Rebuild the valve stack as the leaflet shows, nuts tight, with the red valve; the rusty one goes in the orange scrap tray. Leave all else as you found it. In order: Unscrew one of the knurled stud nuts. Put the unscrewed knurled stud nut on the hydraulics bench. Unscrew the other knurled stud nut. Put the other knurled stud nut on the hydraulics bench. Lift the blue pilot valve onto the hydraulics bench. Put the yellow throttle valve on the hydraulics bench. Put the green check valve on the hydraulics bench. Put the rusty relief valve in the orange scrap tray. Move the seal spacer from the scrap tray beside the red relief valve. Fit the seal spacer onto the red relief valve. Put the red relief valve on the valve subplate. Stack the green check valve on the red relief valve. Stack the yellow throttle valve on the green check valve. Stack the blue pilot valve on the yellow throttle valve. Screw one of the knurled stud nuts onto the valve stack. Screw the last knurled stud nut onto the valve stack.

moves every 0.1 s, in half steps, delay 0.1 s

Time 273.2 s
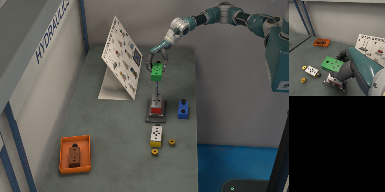C539 R513768625498582443400500503040t516519624i520574625m504573626r487572622l473570609e602739706

R503506500
R503502497
R503502497
R503500497
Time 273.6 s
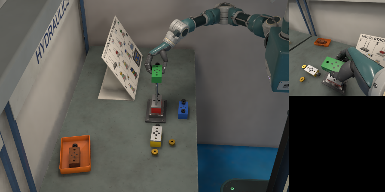C539 R512770625498582443400498501040t515519624i520573625m504573626r487572622l473571609e603740706

R504502498
R504502498
R503502500
hold
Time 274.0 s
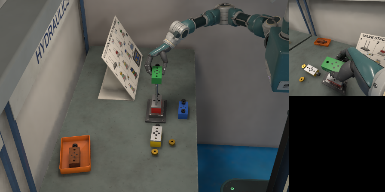C539 R512772625498582443400498501040t515519624i520573625m504573626r487572622l473571609e603741705

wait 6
R501492499
hold
Ri501476493m500484494l500498500
hold
hold
R503516497
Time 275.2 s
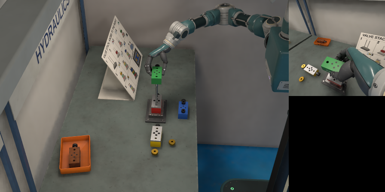C539 R512772625498582443400498501040t515519624i521573625m503573625r487572622l472571609e603741705

R503540497
R503558500
R503562500
R503576500
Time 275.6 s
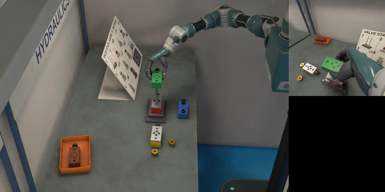C539 R512780625498582443400499501040t514519624i522573625m503573625r487572622l472571609e603744705

R501592499
R501590499e499530489
R503574500e498522490
R503550500
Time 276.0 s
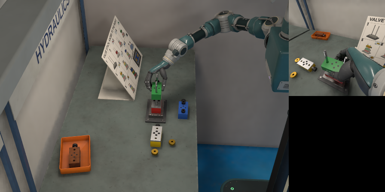C539 R512798625499582443400499501040t514519624i522573625m503573625r487572622l472571609e604751703

R504534498
R501514499
hold
hold
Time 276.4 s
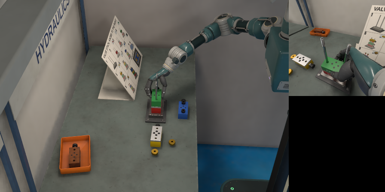C539 R512806625498582443400498501040t514519624i522573625m503573625r487572622l472571609e604754702

Rt503546481l500497500
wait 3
R503500497t501525494i499488498m501492498r500496499l500499500
R503498497t499500500i500499500m500499500r500500501l500501500
Rt500499500i500501500m500501500r500501500
Rt500499500i501502500m500502500r500502500l500502500
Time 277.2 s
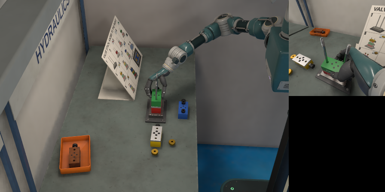C539 R512806625498582443400498501044t515516625i521575626m503574626r487573623l472571609e604754702

Rt500500499i500502500m500502500r500503499l500503500
R504498498t500499500i500503500m500503500r500503500l500503500
R504492498t500493500i500507500m500507500r500507500l500510500
R503482497t500490500i500511500m500511500r500511500l501512500
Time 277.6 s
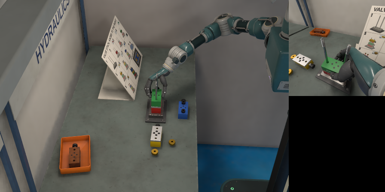C539 R512806625498582443400498501050t514513624i522579626m503578626r487577622l472577609e604753702

R503464497t501494500i499507500m500508500
R503446497m501503500
R503424497t500501500r501501500l500502500
R503410497t500501500i500499500
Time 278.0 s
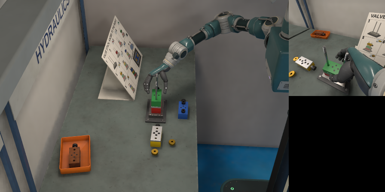C539 R512798625498582443400498501064t515507624i521586626m504585626r487586622l473586609e604751703

R503402497
R503400497e494456510
R501400496
R502406494
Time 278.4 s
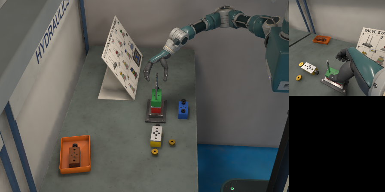C539 R512776625498582443400498501062t515508624i521585626m504585626r488586622l473587609e603742705

R502430483
R502460467
R499498441
R499524419500502500500
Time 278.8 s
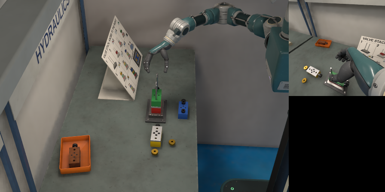C539 R512766621498582443400498501062t515508624i521585626m504585626r488586622l473587609e600739704

R501542402
R501544397500504500500
R501546397e450534442
R499546398500504500500e452532439
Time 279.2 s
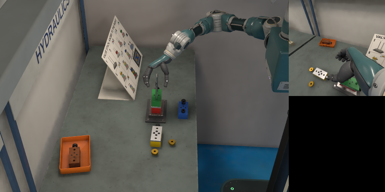C539 R512774601497582443400499503062t515508624i521585626m504585626r488586622l473587609e591745696

R500552404
R502562411500504500500
R503580430
R501594450500504500500
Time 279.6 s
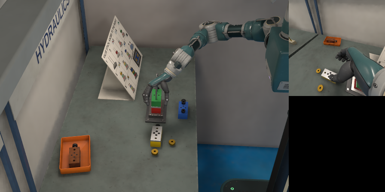C539 R511786583497582443400499505062t515508624i521585626m504585626r488586622l473587609e582753682

R501602469e506554466
R501602477500504500500e510548471
R503584484
R503560487
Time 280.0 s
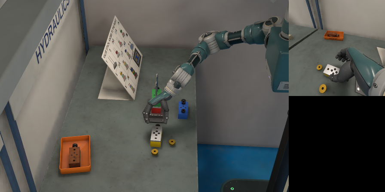C539 R511806577496582443400500507062t515508624i521585626m504585626r488586622l473587609e582764675

R501530493
R501512496
hold
hold
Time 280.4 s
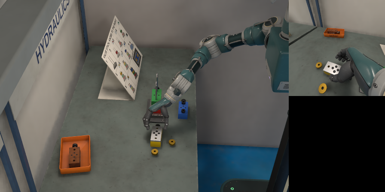C539 R511812575495582443400499507062t515508624i521585626m504585626r488586622l473587609e583768672

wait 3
R504518498
R503536500500502500500
R503548500
R501546499
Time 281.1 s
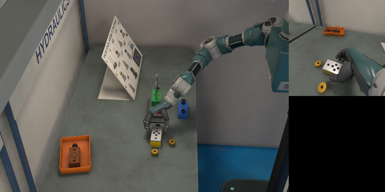C539 R511817576495582443400500508062t515508624i521585626m504585626r488586622l473587609e584770671

R503540497
R503528497500500500500
R501514499
R501506499
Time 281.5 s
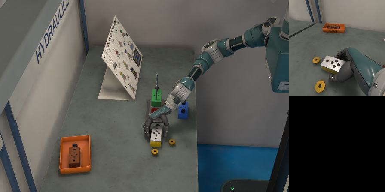C539 R511825575495582443400500508062t515508624i521585626m504585626r488586622l473587609e586774669

R501500499
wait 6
R501500499
hold
R501500499
hold
hold
R501500499t500505500i500497500m500495500r500495500l500495500
hold
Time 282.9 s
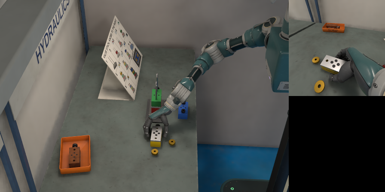C539 R511825576495582443400500508062t515508624i521585626m504585626r488586622l473587609e586774669

Rt500505500i500496500m500494500r500495500
R501498499t500504500i500496500m500494500r500495500l499496500
Rt500504500i500496500m500494500r500495500l499496500
Rt500504500i500495500m500494500r500495500l500496500
